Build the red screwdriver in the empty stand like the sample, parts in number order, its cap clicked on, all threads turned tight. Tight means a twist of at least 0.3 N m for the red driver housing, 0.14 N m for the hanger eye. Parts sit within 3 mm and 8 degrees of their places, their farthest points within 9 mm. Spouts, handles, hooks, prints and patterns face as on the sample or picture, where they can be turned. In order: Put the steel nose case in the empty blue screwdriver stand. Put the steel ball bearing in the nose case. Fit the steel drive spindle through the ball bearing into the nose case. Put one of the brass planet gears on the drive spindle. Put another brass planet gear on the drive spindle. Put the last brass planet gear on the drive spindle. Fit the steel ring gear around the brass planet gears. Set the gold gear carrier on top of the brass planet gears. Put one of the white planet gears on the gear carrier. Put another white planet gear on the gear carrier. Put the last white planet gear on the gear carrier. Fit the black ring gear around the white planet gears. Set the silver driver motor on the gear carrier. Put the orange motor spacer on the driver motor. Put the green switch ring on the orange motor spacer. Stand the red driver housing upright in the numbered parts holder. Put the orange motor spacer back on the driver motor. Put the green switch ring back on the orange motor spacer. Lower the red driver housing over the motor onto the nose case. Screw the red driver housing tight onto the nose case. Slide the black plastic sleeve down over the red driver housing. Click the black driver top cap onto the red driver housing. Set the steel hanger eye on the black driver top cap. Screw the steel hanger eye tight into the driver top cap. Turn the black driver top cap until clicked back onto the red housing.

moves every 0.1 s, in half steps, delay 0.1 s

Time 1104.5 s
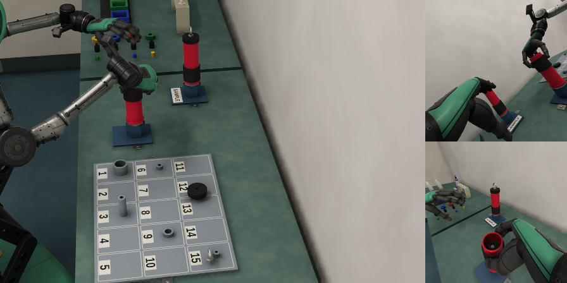C535 R442757684463579549579499561046t516515624i524577625m507576625r490543556l478542551e380741591 L427759745564570469436571530096t515512623i521394624m504394625r488393622l472396602e313734727

R498526500
hold
hold
hold
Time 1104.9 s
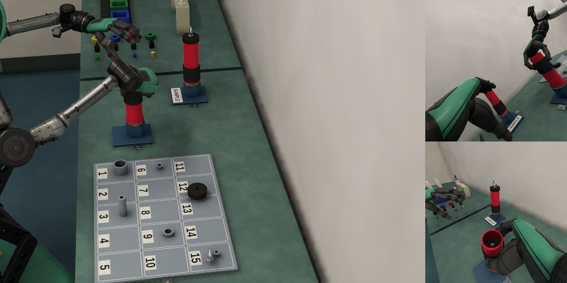C535 R442759684463579549579499561046t516515624i524577625m507576625r490543556l478542551e379741591 L427759745564570469436571530096t515512623i521394624m504394625r488393622l472396602e313734727

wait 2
R498530500
R498544500
R498554498t504545484i498477494m499477492
R498556498
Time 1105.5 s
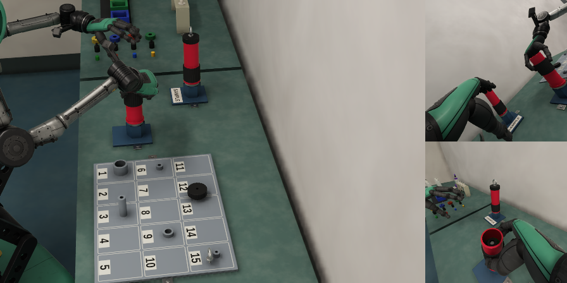C535 R442761684463579549579499561046t516515624i524576625m507576625r490543556l478542551e379741591 L427759745564570469436571530096t515512623i521394624m504394625r488393622l472396602e313734727

R498554500
R496550500
R496538500
hold
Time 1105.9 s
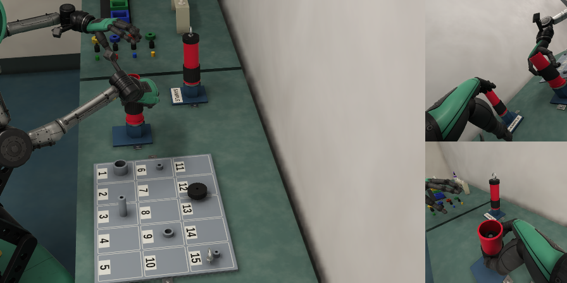C535 R442768684464579549579499561046t519515624i525576625m508575625r490543556l478542551e377742591 L427759745564570469436571530096t515512623i521394624m504394625r488393622l472396602e313734727

R496520500
hold
R496520500
R496526500
R496532500
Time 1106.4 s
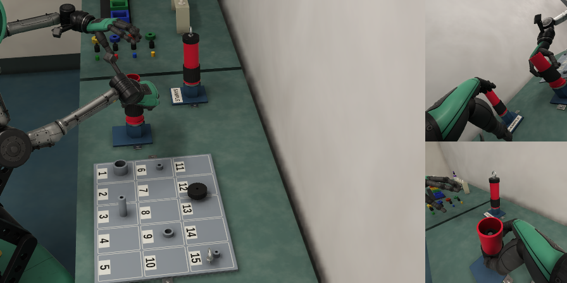C535 R442769684464579549580499561046t519515624i525576625m508575625r490543556l478542551e377742591 L427759745564570469436571530096t515512623i521394624m504394625r488393622l472396602e313734727

R496536500
R496536500
R496536500
R496536500
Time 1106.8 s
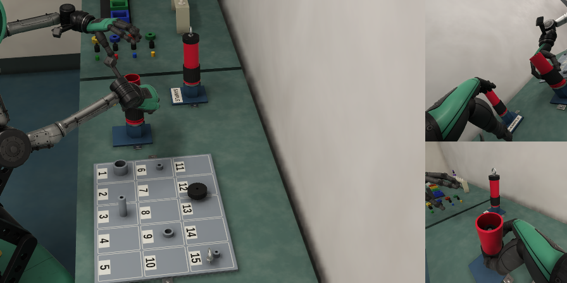C535 R442772684464579549580499561046t519515624i525576625m508575625r490543556l478542551e376742591 L427759745564570469436571530096t515512623i521394624m504394625r488393622l472396602e313734727

hold
hold
hold
R496524500498502502500
R496524500500502500500
